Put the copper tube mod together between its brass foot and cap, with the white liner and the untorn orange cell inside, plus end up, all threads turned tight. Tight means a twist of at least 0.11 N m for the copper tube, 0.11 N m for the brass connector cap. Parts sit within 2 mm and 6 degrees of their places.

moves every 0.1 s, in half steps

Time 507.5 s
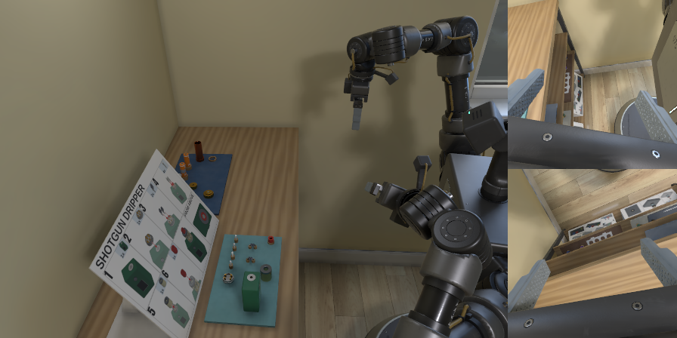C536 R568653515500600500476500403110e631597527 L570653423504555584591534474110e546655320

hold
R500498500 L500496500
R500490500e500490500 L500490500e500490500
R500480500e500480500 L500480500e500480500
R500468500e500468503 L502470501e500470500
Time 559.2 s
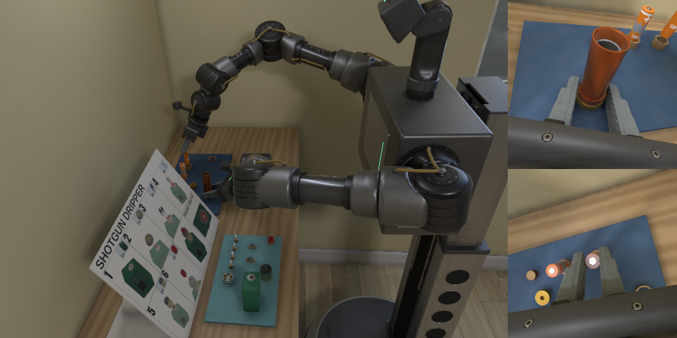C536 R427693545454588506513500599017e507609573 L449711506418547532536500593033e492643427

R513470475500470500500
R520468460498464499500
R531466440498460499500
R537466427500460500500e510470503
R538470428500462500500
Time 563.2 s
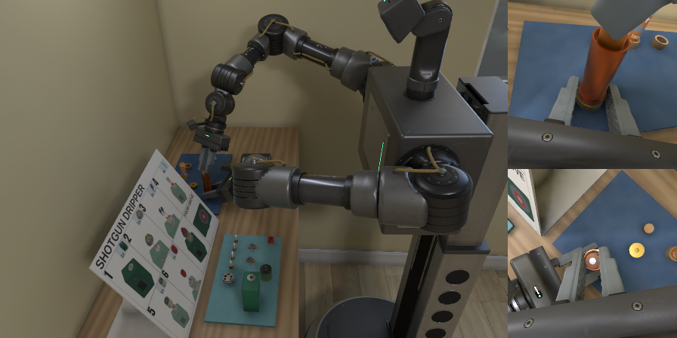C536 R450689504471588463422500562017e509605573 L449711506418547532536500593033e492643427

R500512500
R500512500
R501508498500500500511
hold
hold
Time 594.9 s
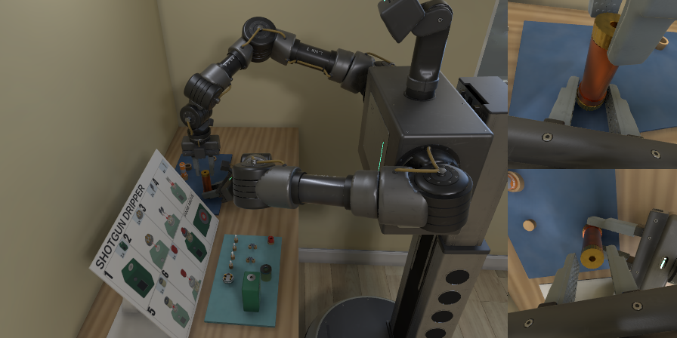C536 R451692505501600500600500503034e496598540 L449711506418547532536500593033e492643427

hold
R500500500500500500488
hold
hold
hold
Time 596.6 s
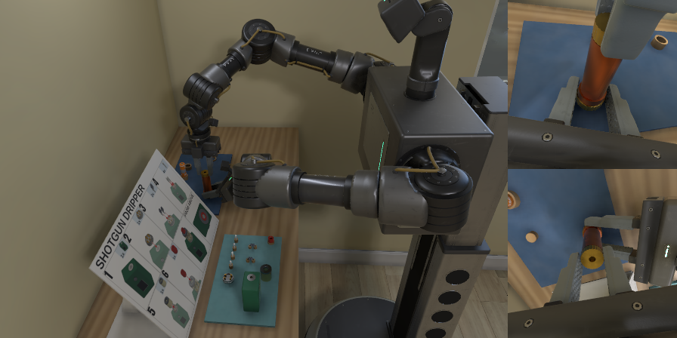C536 R451692505501600500598499481026e496600541 L449711506418547532537500593033e492643427

hold
hold
R501496498500500500503
R501480498 L510494498
R500464500500492503500 L519488492
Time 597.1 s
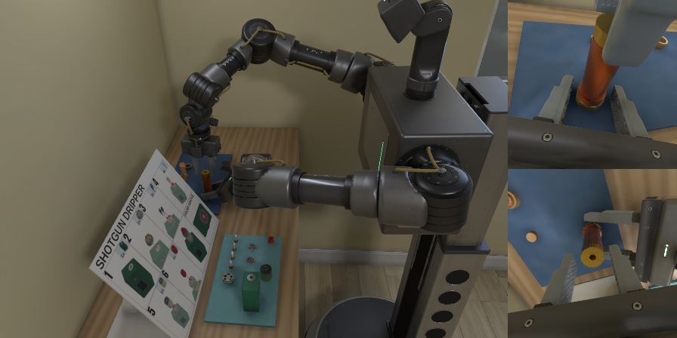C536 R450690505501600500598499481040e496599541 L450711506418547532537500593046e492643427

R499458502502468510500 L526482487
R501460506504444517503 L529478487
R501464511506428521500 L530474491498498496500
R502468517508424522500e529454531 L529472490496498492500
R504470521511424522500 L529468490494500485500
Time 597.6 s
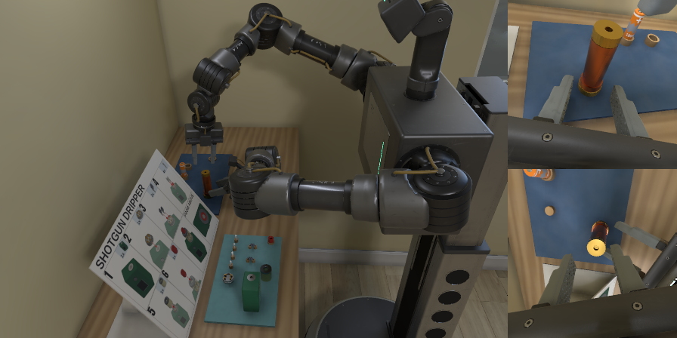C536 R450681507486599501595513528043e502589546 L457705503419550531536500593046e491646422

R508472525513426521504 L529464490494500482500
R512476530515426520500 L528460492492500481500e506502515
R515480535516428521500e532490562 L528460492491500480500e498430534
R515482538516428521500 L526460490491498480500e492394535
R515484538518428522503e534504572 L522464489492496481500e497404526
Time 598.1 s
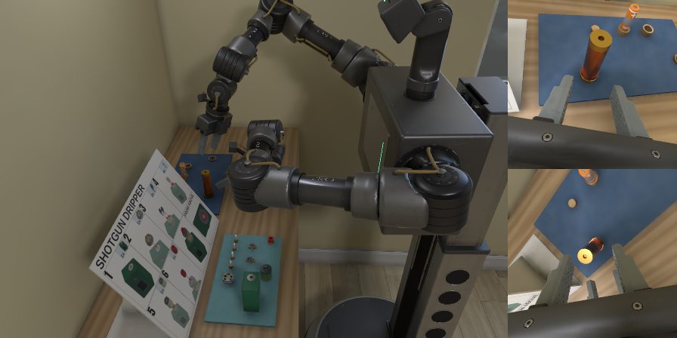C536 R453675515468595499555520581047e510583559 L464696500429564528537500593046e491638426

R513484534518438520500e531518572 L518474491493498484500e500434516
R510486526514452517500e528522564 L514482493495500488500e502456510
R506492515510470510500e518514538 L507490495e501474506
hold
hold
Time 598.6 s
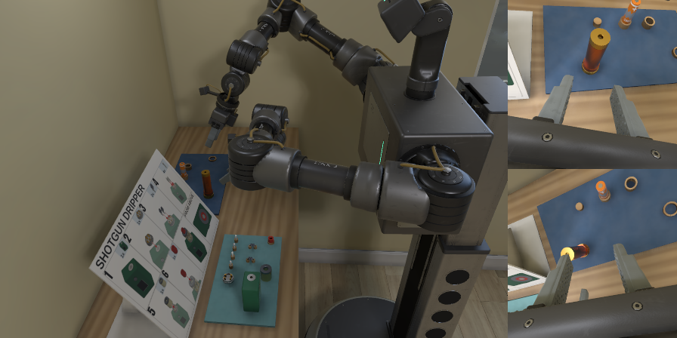C536 R456672521457590495519515597050e516586572 L467691499434571525536500593046e491628427

hold
hold
hold
hold
hold
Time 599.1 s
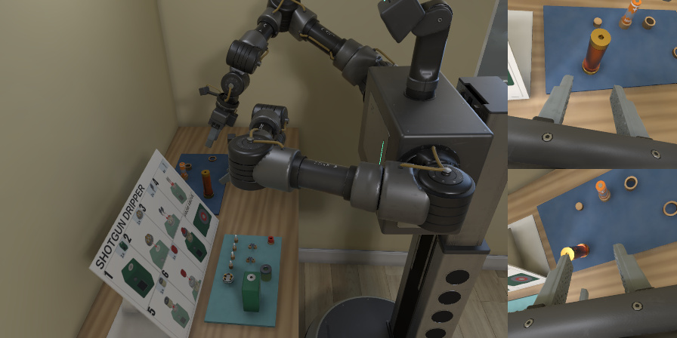C536 R456672521457590495520515597050e516586571 L467691499434571525536500593046e491628428

hold
hold
hold
hold
hold
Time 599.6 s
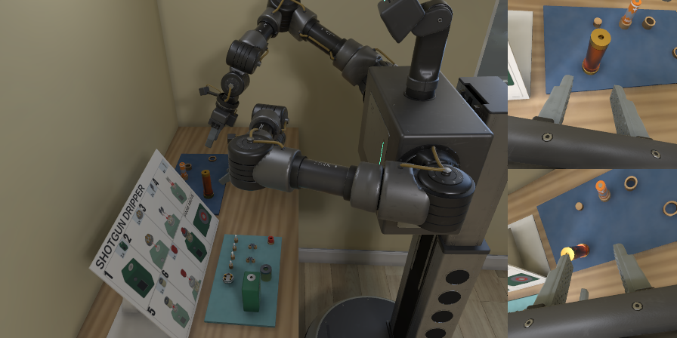C536 R455672521458590495520515597050e516586571 L467691499434571525536500593046e491628428

hold
hold
hold
hold
hold
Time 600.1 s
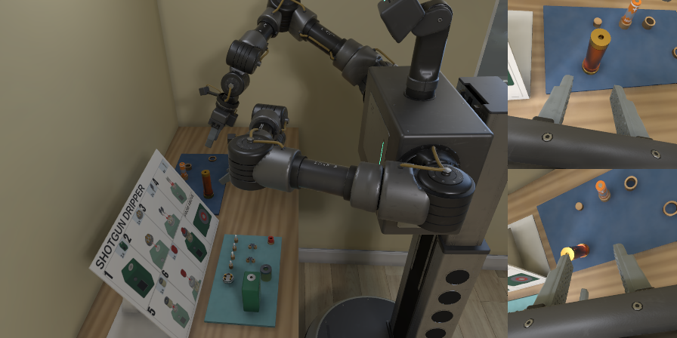C536 R455672521458590495520515597050e516586571 L467691499434571525536500593046e491628428

done
